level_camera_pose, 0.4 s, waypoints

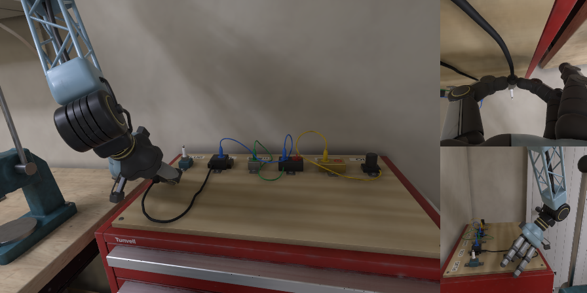R -185 280 609, 12 71 69, -94 -15 31, 13, tips 0 -22 157, 30 98 175, 0 15 160, -30 104 173. Camera 315, -3 33 95, 100 9 0
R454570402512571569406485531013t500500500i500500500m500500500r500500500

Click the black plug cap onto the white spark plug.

R455562404513577563414477545000t500510495i500497502m500483490r500496501
